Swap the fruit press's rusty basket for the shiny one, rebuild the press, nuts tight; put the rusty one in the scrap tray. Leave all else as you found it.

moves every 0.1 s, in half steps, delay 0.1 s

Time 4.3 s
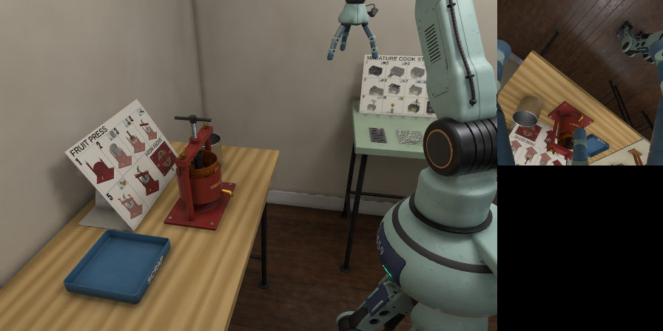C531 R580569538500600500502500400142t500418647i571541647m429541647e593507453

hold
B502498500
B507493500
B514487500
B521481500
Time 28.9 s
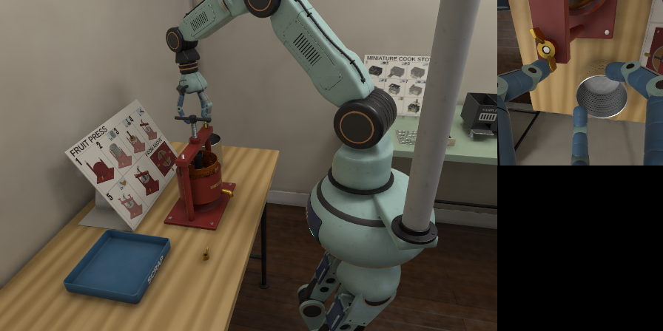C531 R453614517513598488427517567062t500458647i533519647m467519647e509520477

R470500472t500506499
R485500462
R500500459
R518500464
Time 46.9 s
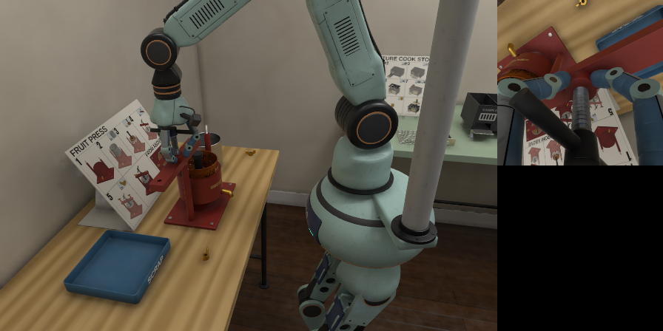C531 R452604429500600501405500470026t500480646i518510646m481512646e527500436

R497556457
R498576462
R498590462
R499594465
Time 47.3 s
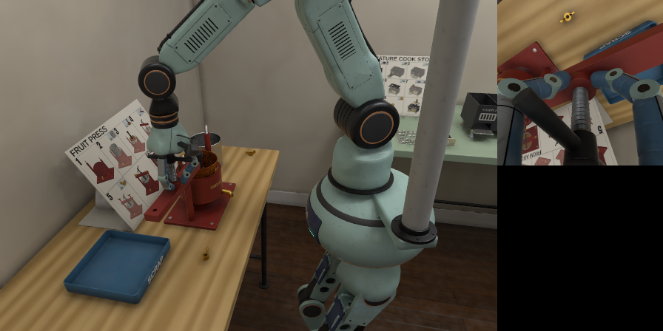C531 R451617420500600501405500470026t500480646i517511646m480511647e520504432

R499596465
R500592463i466479473m538476469
R500592463
R499592465
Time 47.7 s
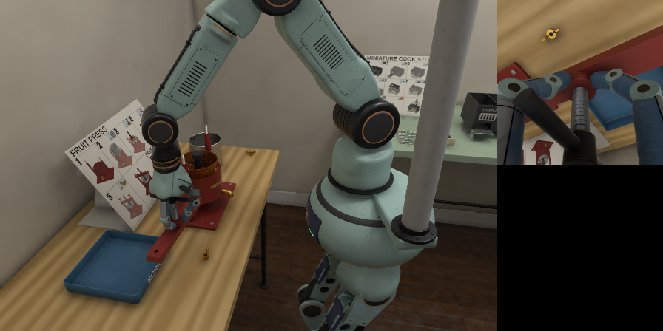C531 R451642411500600501405501470026t500480646i517511646m480511647e504517425

R498588467499502502500
R499570477
R502554488
R502536497
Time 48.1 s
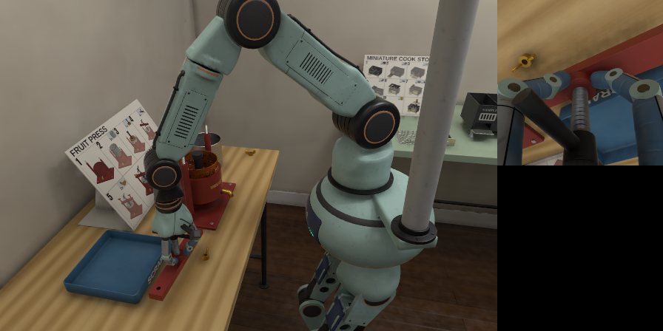C531 R450661404500600500404500471026t500480646i517511646m480511647e495528419

R500522500
R500508500
hold
hold
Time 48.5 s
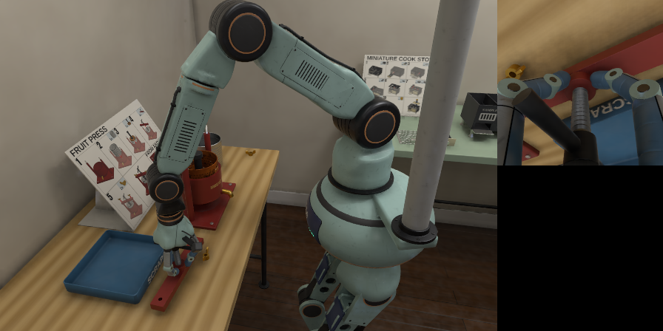C531 R450666404500600500404500471026t500480646i517511646m480511647e493530418

R502506501t500523487i473483481m530481479
Rt500508497i490494495m511493495
Rt500499500i501501500m499500500
Rt500497500i502502500m497502500
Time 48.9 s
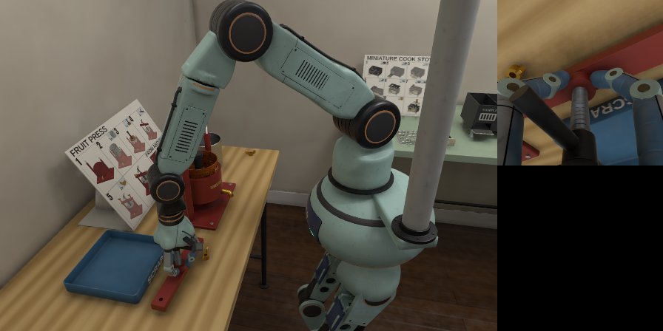C531 R450666404499600500404499471028t500479646i518511646m480511646e493530418

Rt500496500i503503500m496502501
Rt500487500i511507501m489507501
Ri514508501
Rt500492500i515508501m494504499
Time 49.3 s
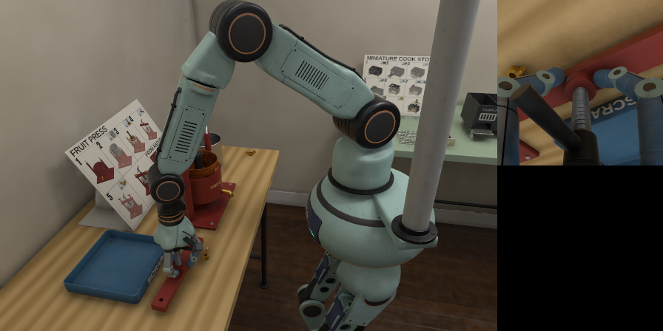C531 R450666404499600500404499471047t500467646i524515645m471517647e493530418

Ri513507501m498501499
Ri509505501
R500498500
R500476500i504501501
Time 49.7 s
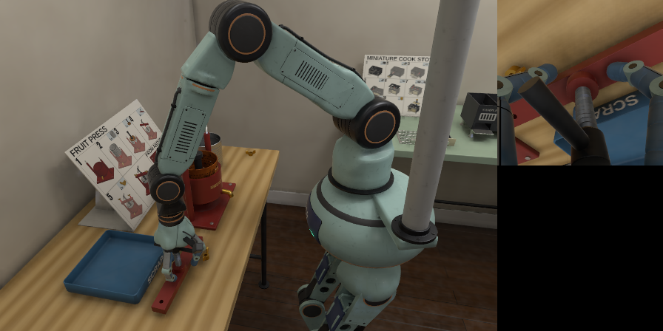C531 R450667404500600500404500471058t500465646i535520646m469518646e493530418

R500450500i499499501
R500424500i495497500
R499408502i494497500
R499408506501498498500i495497500
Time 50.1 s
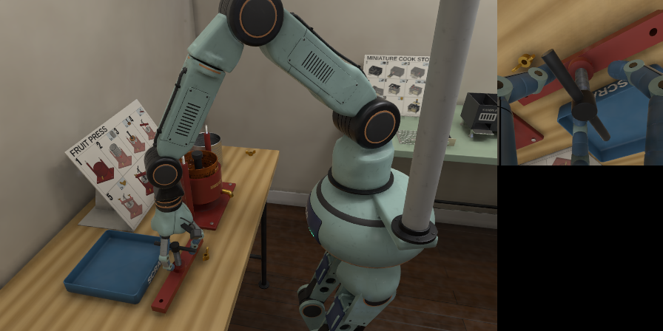C531 R450654404499600500404499471058t500465646i534520647m469518646e498524420

R501420514501496498500
R502430533500494500500
R504436555500494500500
R504440571501494498500
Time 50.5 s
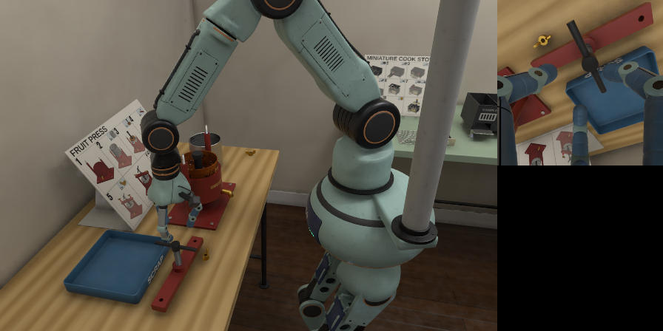C531 R451636410499600500405499468055t500465646i531517647m469518646e508513425

R505440581501492498500
R505438585501492498500
R505438585500492500500
R503438584500492500500
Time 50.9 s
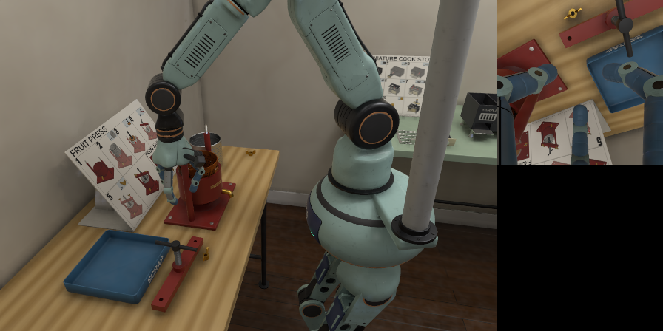C531 R452623427500600500407500462055t500465646i531517647m469518646e517506434

R504440583501492498500
R504446583503492499500
R504456583503492499500
R508472589503492499500
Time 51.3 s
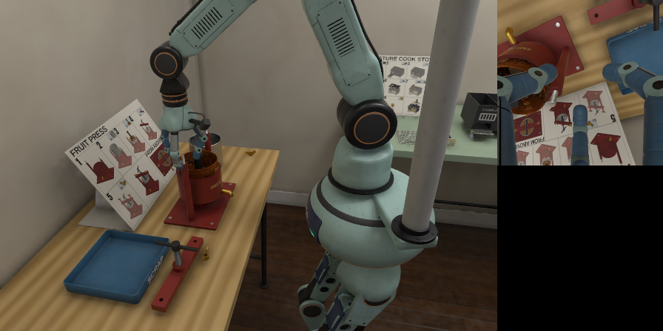C531 R453610446499600499410499456055t500465646i531517647m469518646e525501441

R506490595503492499500
R505504594500492500500
R506514588500492500500
R506530579503494499500
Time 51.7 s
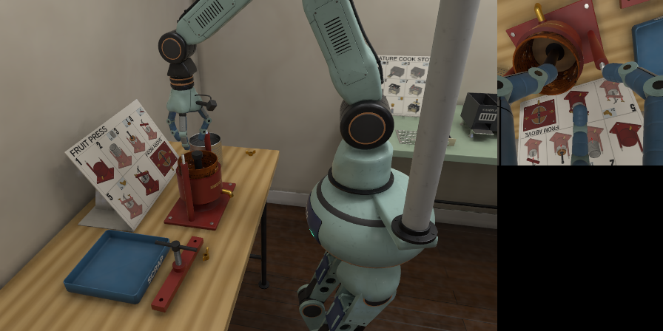C531 R455608466500600499413499451055t500465646i531517647m469518646e527501447

R505544569503494499500
R504544555502494501500
R502534538502496501500
R502516517
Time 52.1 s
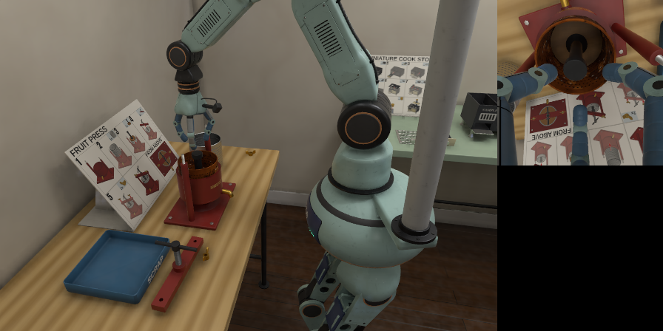C531 R456617480500600499415500447055t500465646i531517647m469518646e522504454

R502504505
R500500500
hold
hold
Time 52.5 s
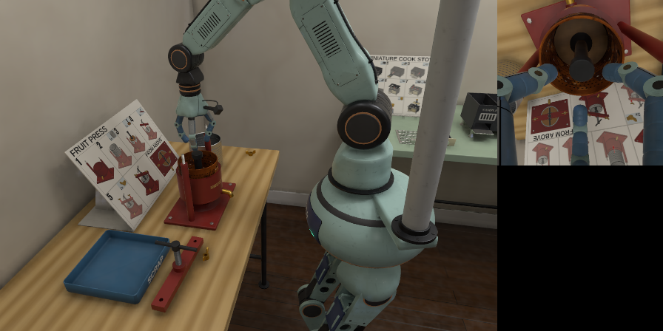C531 R456618482500600500416500446055t500465646i531517647m469518646e521505455

hold
R501522498
R502544497
R500548496
R499536497
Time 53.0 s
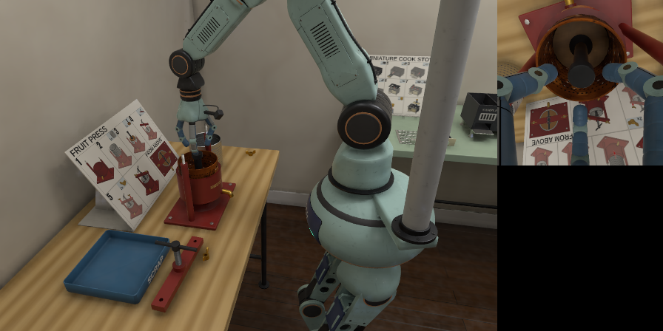C531 R456625481500600500416500446055t500465646i531517647m469518646e517507456

R500520500
hold
hold
Rt500505500i494497500m505497500
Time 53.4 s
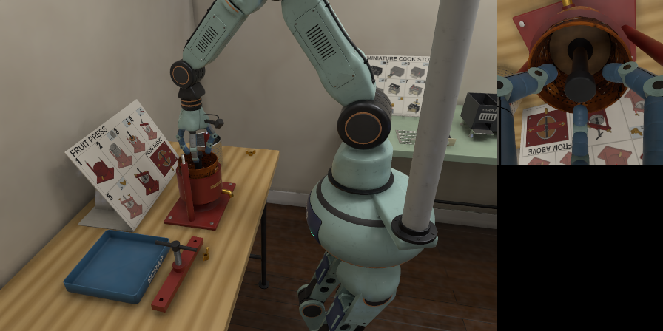C531 R456628481500600500416500446055t500465646i531517647m469518646e516508457

Rt500511500i489494500m510494500
Rt500511500i489494500
Rt500510500i495497499m510494500
Rt500504500i495497499m504498500
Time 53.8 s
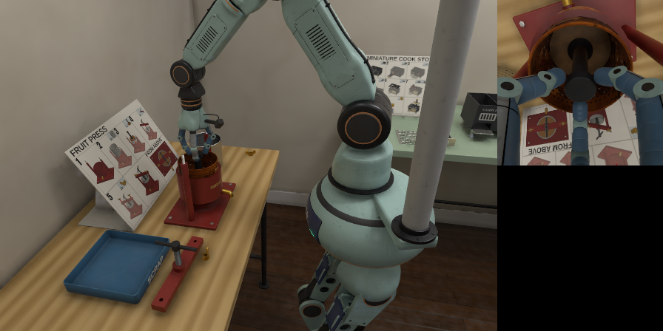C531 R456628481500600500416500446034t500475646i521512647m478513646e516508457

Ri499499500m501500500
Rt500509496i487493494m511493494
Rt500518492i476487487m522487487
R500496500t500517491i477487486m522487487
R500478500t500516492i478487487
R500454500t500517491i477486486m523487487
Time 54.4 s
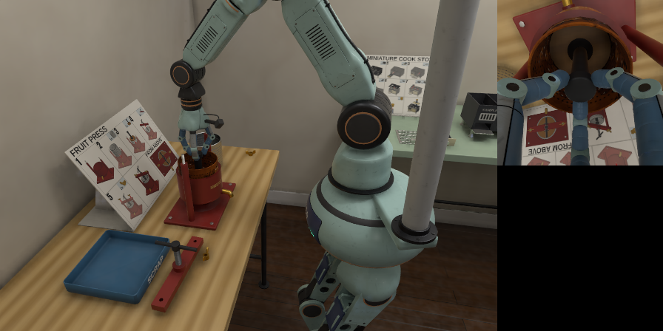C531 R456628481500600500416500446028t500479646i519511646m480511646e517508457

R500424500t500520490i474485484m526485484
R500400500t500522488i472483481m528484482
R500392500t500523487i470483479m529483480
R499392502
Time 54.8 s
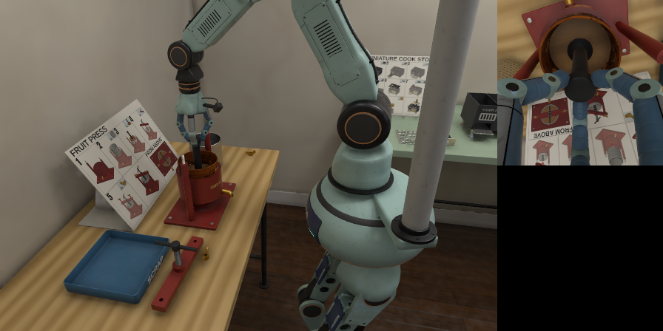C531 R456610481499600500416500446027t500479646i519511646m481511646e526502453

R502394505
R508398511
R517408523
R523420533
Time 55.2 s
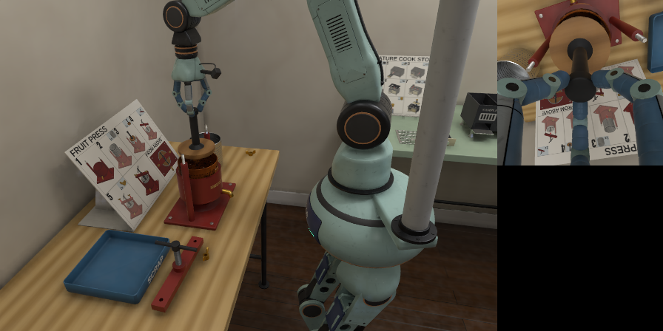C531 R457590482499600500416500446027t500479645i518511646m481511646e532499451

R529442542
R534466549
R546484565
R556494580t500522488i471482480
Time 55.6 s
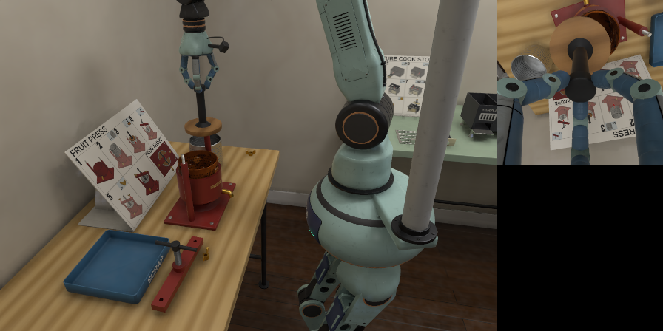C531 R463578491499600500416499446027t500479645i518511646m481511646e538497451

R559498583
R554502576
R542514560
R530528544
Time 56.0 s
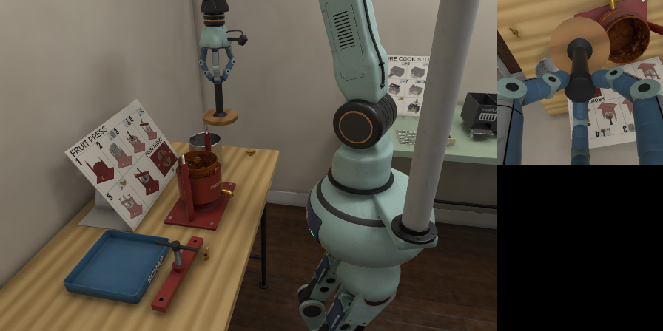C531 R477578510499600500416499446027t500479645i518511646m481511646e541497456

R526554535
R524578532
R524588532
R524592532
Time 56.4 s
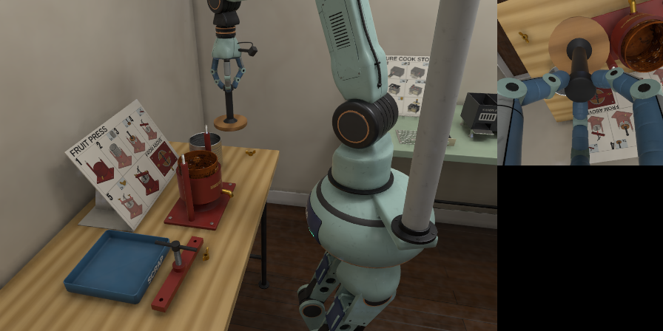C531 R482593518500600500416500446027t500479645i518511646m481511646e538499462

R524594532
R523594529
R524594532
R524592532
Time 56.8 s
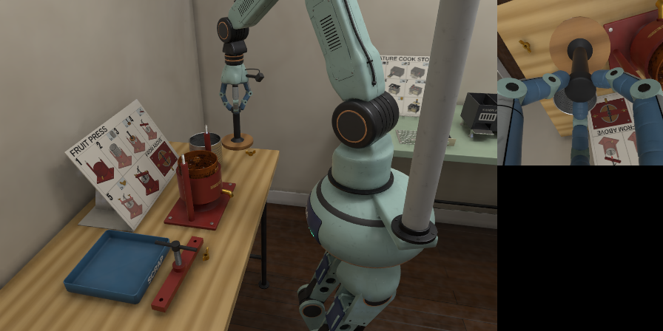C531 R487612524500600499416500446027t500479645i518511646m481511646e534502469

R523592529
R519588527
R514572519
R509554509
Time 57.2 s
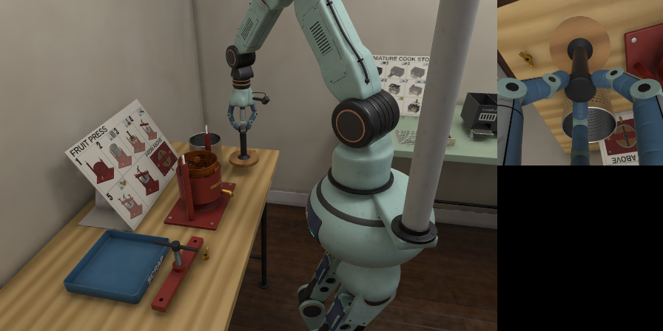C531 R491633531500600499416500446027t500479645i518511646m481511646e528510481

R505538503
R502526501
R500512500
hold
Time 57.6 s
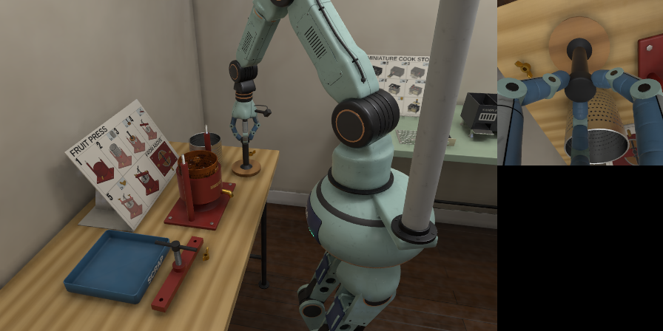C531 R492643533500600500416500446027t500479645i518511646m481511646e525515486

hold
R501502498t500512495i484490492m516491492
Rt500501500i499500500m501500500
Rt500498500i502501500m498501500
Rt500496500i503502500m497502500
Rt500489500i510506500m492505500
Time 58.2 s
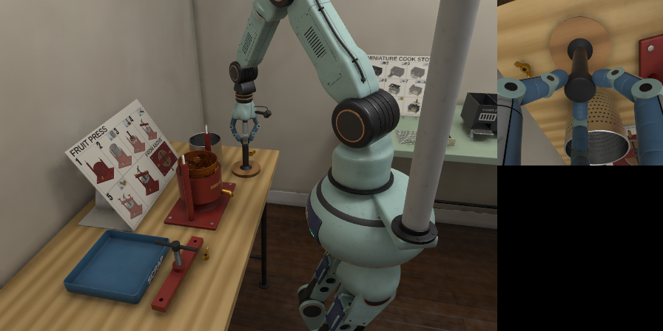C531 R493643532500600500416500446032t500477646i520512646m479513646e525515486

Rt500487500i511506500m490506500
Rt500492500i508504500m493504500
hold
R500486500
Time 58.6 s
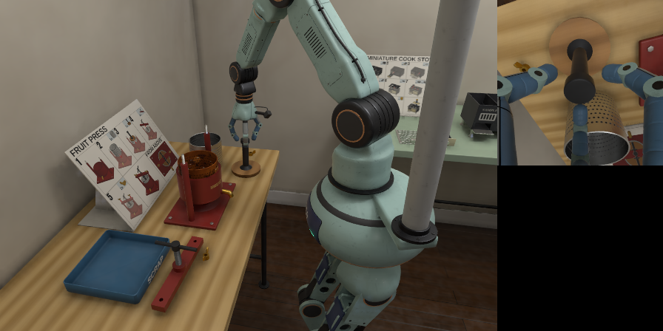C531 R493644532500600500416500446054t500465646i530517646m470518646e525515486

R498462499500498500500
R491444488500496500500t500487500i511507500m489506500
R481438473500494500500t500475500i521512500m479512500
R471434458500492500500t500466500i530517500m470517500
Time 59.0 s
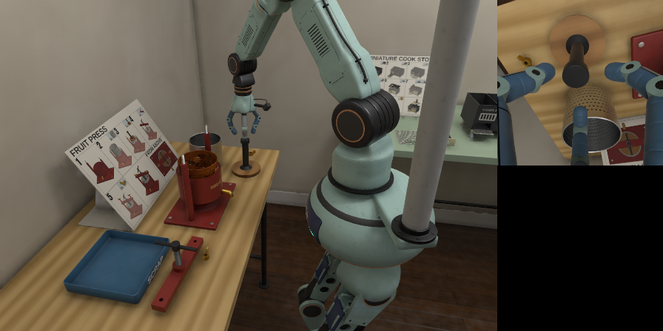C531 R491633529500600500417500444076t500453646i539523647m461523647e528510480

R460432445498492499500t500467501i531518500m470517501
R453430437498490499500i522513499m478513499
R451430436500490500500
R454434435500490500500t500495499
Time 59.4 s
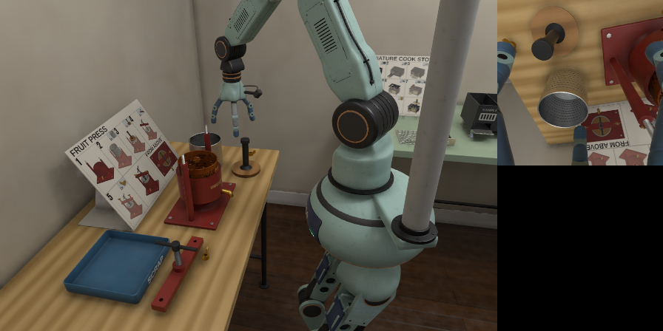C531 R482620518500600500421500439142t500421647i570540647m431540647e530505471

R454442435498490499500
R453458437497492501500t500499499
R453480437497492501500
R454506435498492499500
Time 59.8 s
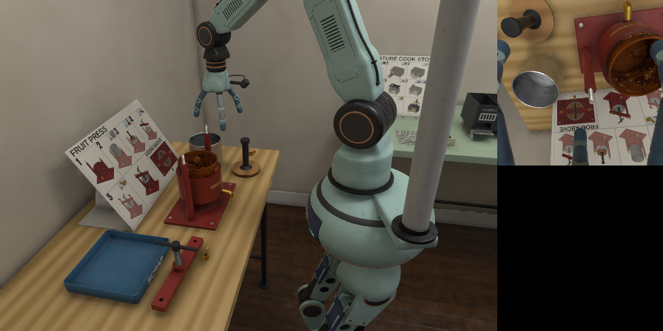C531 R472608504500600500425500434142t500418646i571541646m429541646e531501461

R454530435500492500500
R454548435499490502500
R455558436497490501500
R460554445499492502500
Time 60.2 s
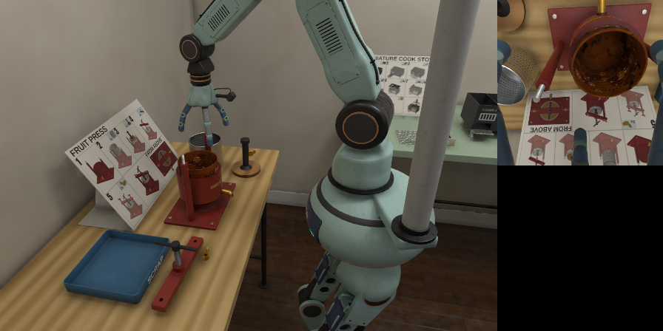C531 R461618488501600500430501428142t500418646i571541646m429541646e523504457

R469540457499494502500
R482524474
R494510490
hold
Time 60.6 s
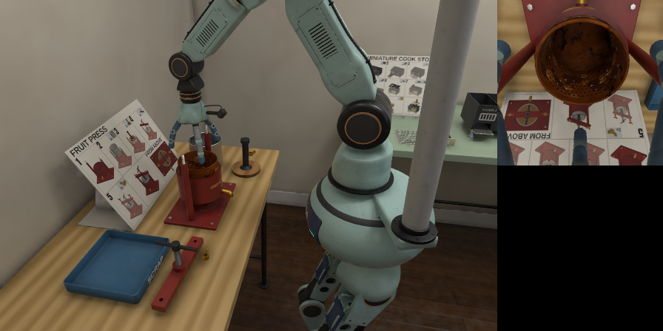C531 R456624481500600500432500426142t500418646i571541646m429541646e518507456

hold
R500500500
R500510500
R501524498
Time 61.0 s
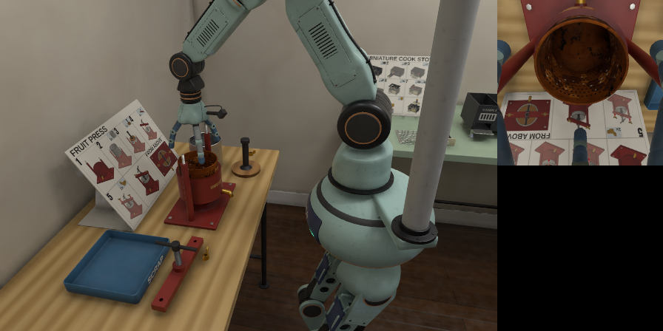C531 R456624481500600500432500426142t500418646i571541646m429541646e518507456

R499534497
R498540499
R500536500
R500528500
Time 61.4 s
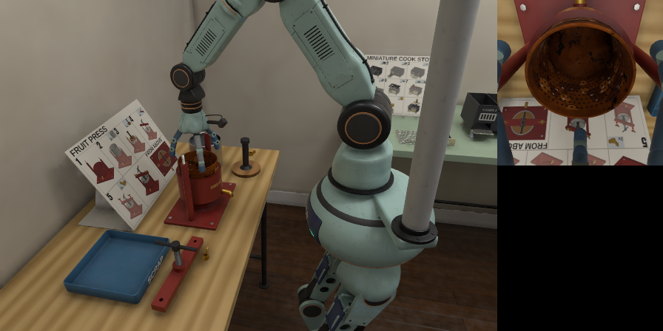C531 R456632481500600500432500426142t500418646i571541646m429541646e514509457

R500518500
hold
hold
Rt500505500i494497500m506496500
Rt500513500i489494500m511493500
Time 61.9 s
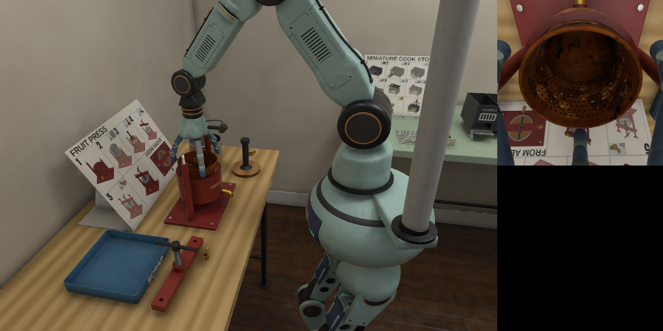C531 R456635481500600500432500426142t500418646i571541646m429541646e512511458

R500502500t500512500i490494500m511494500
Rt500510500i491494500m509495500
Rt500506500i496497500m501500500
Rt500501501i497498501m504498501
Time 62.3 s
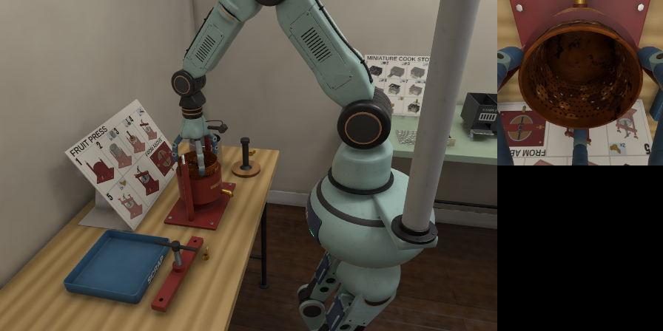C531 R456635481500600500432500426122t500432647i560535647m440535646e512511458

Rt500502502i488493502m514492502
Rt500509503i479488502m523486502
R500496500t500513502i476487501m525485501
R500478500t500514502m524487501
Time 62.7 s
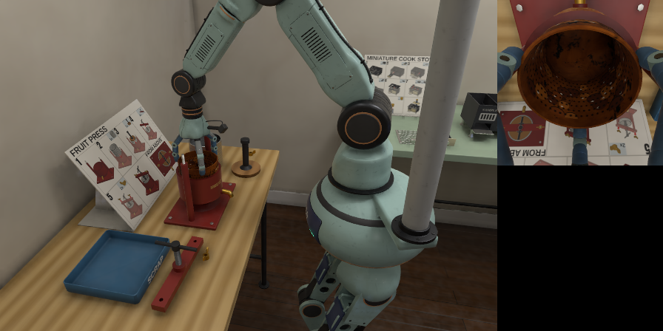C531 R456635481500600500432500426119t500431648i558532647m442532647e512511458

R500454500m524489501
R500424500
R500400500
R500390500
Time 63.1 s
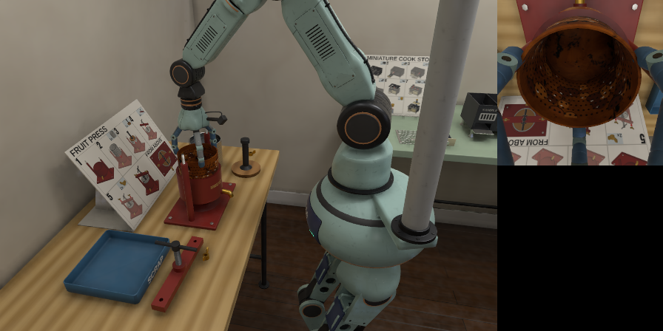C531 R456623481500600500432500426118t500431648i558532647m442532647e520505455

R497388496
R491392491
R488394484
R486404481
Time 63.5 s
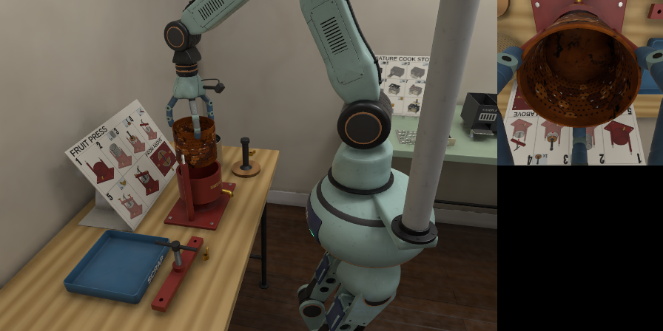C531 R456602480500600500432500427118t500431648i558532647m442532647e528501452

R484422475
R476448466m523488500
R468470455
R455486436
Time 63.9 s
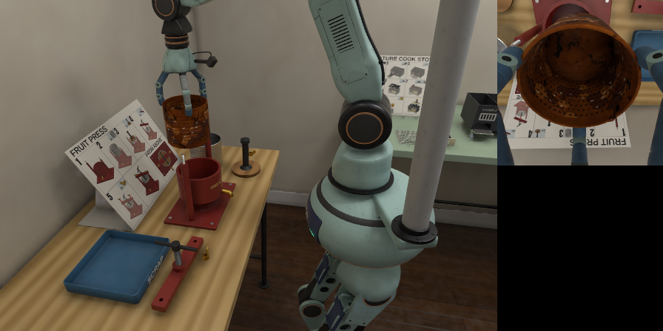C531 R451584473500600500432500427118t500431648i558532647m442532647e530499448

R446496420
R441500412
R443502413
R449510423
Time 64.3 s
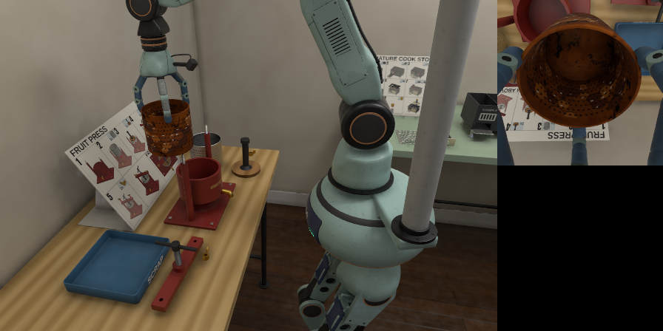C531 R439583456500600500432501427118t500431648i558532647m442532647e521503444

R459524438
R464546446
R464568446
R462578445
